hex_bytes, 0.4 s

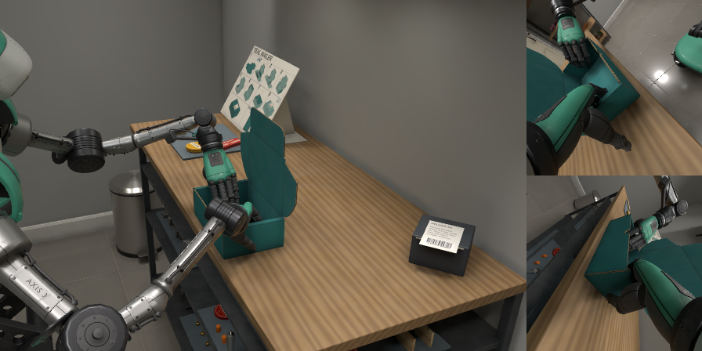R -22 645 1031, 48 83 30, -35 -14 93, 5, tips 15 36 123, 21 56 124, 4 58 125, -13 59 122, -27 61 110. L -116 652 1247, 7 99 10, -30 -7 95, 95, tips 15 7 124, 21 -101 126, 4 -104 125, -12 -102 122, -28 -101 104. Base. Camera 1452, 0 42 91, 100 -1 0

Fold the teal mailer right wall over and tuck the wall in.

7F77F47FF73E79B85DFFF7F87DC81780982E8117FF8128048067F38027FF7F28008008008008008008000078008008008008077F1800800800800800800800800800800800800
